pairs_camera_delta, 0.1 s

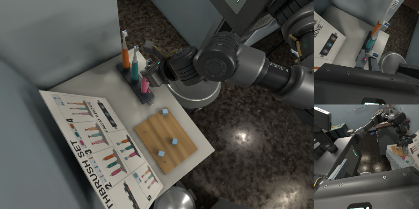R 50 -573 442, 64 75 19, -69 66 -28, 110. L -37 -113 598, -54 -10 83, 64 -68 34, 12. Base. Camera 1500, 12 -34 -93

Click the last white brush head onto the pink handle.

R: position x=+0 y=+0 z=+0 | L: position x=-1 y=+4 z=+9 rotation rx=+0.0 ry=+0.0 rz=-0.1 grip=-12 | base forward=+0 left=+0 turn_left=+0.0
